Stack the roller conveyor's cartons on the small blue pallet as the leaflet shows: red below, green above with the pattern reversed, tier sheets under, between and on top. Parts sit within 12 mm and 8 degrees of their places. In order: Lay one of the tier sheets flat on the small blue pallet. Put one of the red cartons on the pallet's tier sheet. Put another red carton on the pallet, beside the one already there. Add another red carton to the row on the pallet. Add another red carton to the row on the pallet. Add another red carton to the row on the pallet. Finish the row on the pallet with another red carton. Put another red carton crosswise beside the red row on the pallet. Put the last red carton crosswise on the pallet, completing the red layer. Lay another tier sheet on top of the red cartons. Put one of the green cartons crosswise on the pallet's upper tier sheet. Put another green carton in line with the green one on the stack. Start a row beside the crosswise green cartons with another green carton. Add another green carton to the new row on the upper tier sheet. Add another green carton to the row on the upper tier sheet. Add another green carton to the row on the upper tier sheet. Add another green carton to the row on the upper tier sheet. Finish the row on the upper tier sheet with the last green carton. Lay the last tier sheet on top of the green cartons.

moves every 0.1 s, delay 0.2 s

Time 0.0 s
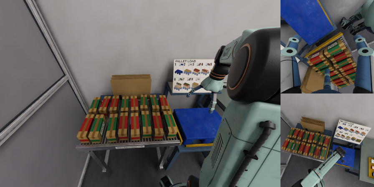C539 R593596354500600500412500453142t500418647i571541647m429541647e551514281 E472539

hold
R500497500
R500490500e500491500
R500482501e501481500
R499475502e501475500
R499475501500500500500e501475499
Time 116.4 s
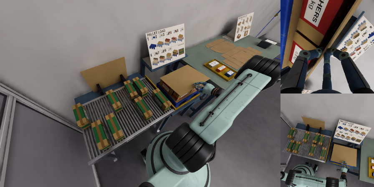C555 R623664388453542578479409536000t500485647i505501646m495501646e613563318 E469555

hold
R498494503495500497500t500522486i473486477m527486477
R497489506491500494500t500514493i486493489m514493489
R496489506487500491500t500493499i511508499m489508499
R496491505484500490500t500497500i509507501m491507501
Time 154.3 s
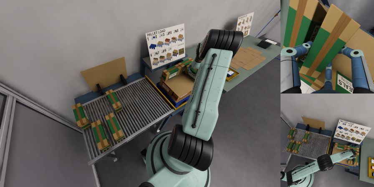C555 R624652414524596513418528450053t500451646i521518644m480518643e574549337 E469555

Ri496481495m503481495
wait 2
R501503500t500515498i497492498m503492498
Rt500501500i499500500m501500500
Rt500498500i502501500m498501500
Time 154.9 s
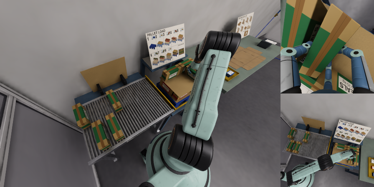C555 R624654414524596514418528450052t500451646i521517643m480517643e575550338 E469555

R500502500t500497500i504502501m496502501
R500500499t500492500i518508502m482507502
R499497499499500500500t500489500i524510503m476510503
R499493500499500501500t500489500i520507502m480508502
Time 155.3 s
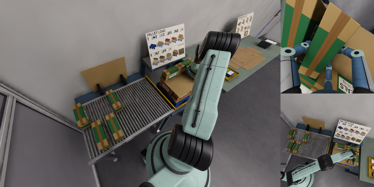C555 R624654415525596514418528450056t500447646i521518643m480518643e575551338 E469555

R499491500498500503500m488504501
R502489501497500505500t500496500
R504489502496500506500i502500500
R506489504495500507500t500500499
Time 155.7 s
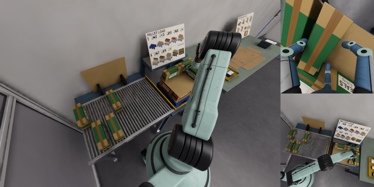C555 R624652414523597512417526450097t500435646i545527647m456527646e575550338 E469555

R506488504495500508500t500498499i503501500m496501500
R497489500497500506500
R483489494m497501500
R464484488500499501500t500500501
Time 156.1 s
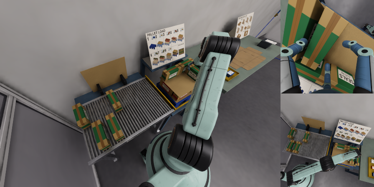C555 R625647415512599505415513449099t500434646i547527647m454527647e579555339 E469555

R450481483t500506501
R442486480499500501500t500509501
R440494479t500510500
R439500479499500502500
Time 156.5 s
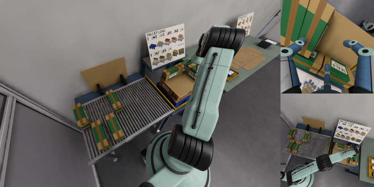C555 R612641411510599505415511448103t500434646i548528646m451528647e572544335 E469555

R438502479
R438503479498499502500
R438504478498499502500
R439505479499500502500
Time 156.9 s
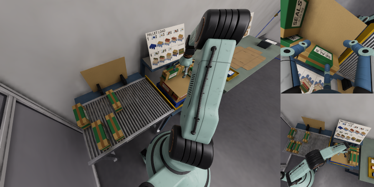C555 R585639402509600505415510448097t500443646i548528646m451528647e558532328 E469555

R439505479499500503500
R439505479
R438505479499500502500
R439507479
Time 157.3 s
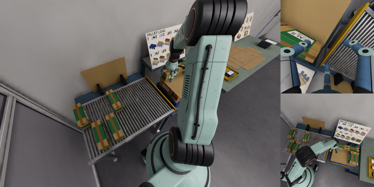C555 R558641392506600503415507447097t500443646i548528646m451528647e546525322 E469555

R440508479499499502500
R439509479
R440508480499500502500
R439509479499500502500
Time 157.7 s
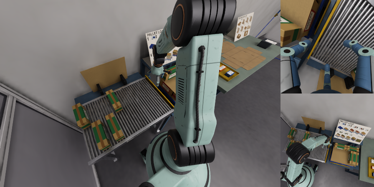C555 R531644383505600502416506447097t500443646i548528646m451528647e535523318 E469555

R438509479499500502500
R439509479
R439509479499500502500
R438509479
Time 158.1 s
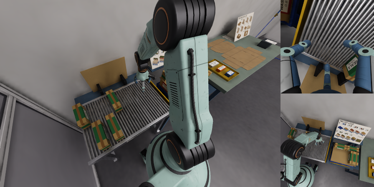C555 R505648374504600502416504447097t500443646i548528646m451528647e524523315 E469555

R439509480499499502500
R439509480
R440509480500500502500
R440509479500500502500
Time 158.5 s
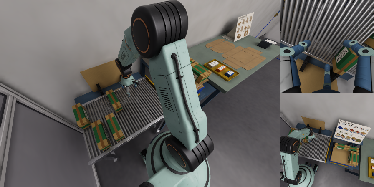C555 R478652365503600501416503446097t500443646i548528646m451528647e511527314 E469555

R444508481499500502500
R457506486499500502500
R472504491
R486502496
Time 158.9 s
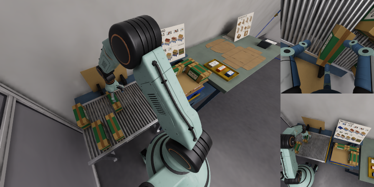C555 R455655357502600501416502446097t500443646i548528646m451528647e498534312 E469555

hold
R500500500
hold
R500501500
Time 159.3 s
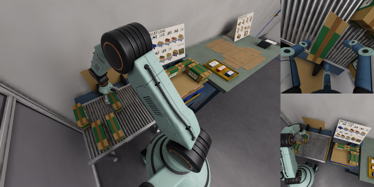C555 R445657353500600500416500446097t500443646i548528646m451528647e494536311 E469555

R501508501
R501516501
R500521501500500501500
R500523500t500504500i495497500m505497500
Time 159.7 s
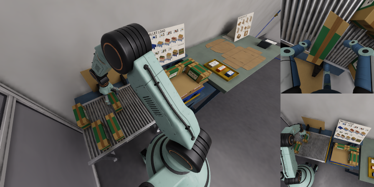C555 R445659354500600500416500446097t500443646i548528646m451528647e494537312 E469555

R501521500t500510500i489494500m510494500
R500518500m510494500
R500510500t500508500i496497500m509495500
Rt500499500i496497500m504498500
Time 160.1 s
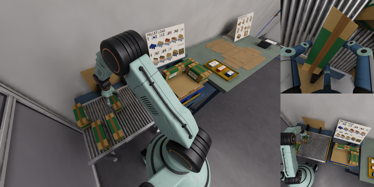C555 R445668354499600500416499446083t500450646i542524647m457525647e491542315 E469555

Rt500503500i495497500m504498500
Rt500512499i484490497m514491497
Rt500522496i476485492m524485492
Rt500525495i476484491m524484491
